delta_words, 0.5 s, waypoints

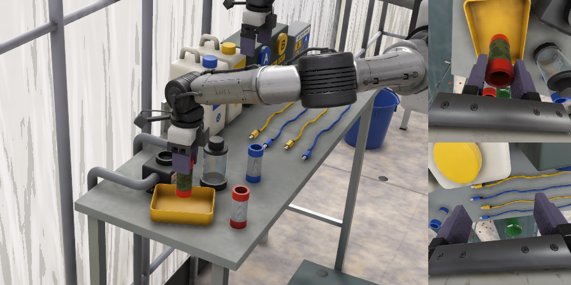R 153 719 1821, 0 100 0, 47 0 88, 94. L -20 817 1349, 0 100 0, 30 0 95, 37. Camera 948, 3 49 87, 100 -5 0

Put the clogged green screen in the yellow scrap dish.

R left 1 L down 12 tipaway 0 close 8
